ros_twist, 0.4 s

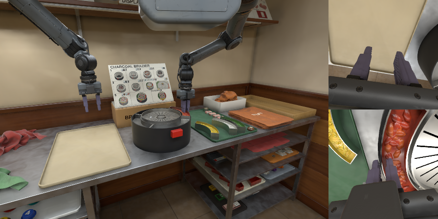R 269 -80 143, 0 0 -100, -31 95 0, 14. L 150 400 218, 0 0 -100, 31 -95 0, 44. Base. Camera -655 164 448, 95 -12 -30, -13 -99 -1

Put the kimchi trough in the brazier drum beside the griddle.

right_twist: {linear: {x: 0.001, y: -0.029, z: 0.067}, angular: {x: 0.00, y: 0.00, z: 0.00}}
right_gripper: {position: 0.017}
left_twist: {linear: {x: 0.000, y: 0.000, z: 0.000}, angular: {x: 0.00, y: 0.00, z: 0.00}}
left_gripper: {position: 0.044}
cmd_vel: {linear: {x: 0.000, y: 0.000}, angular: {z: 0.000}}
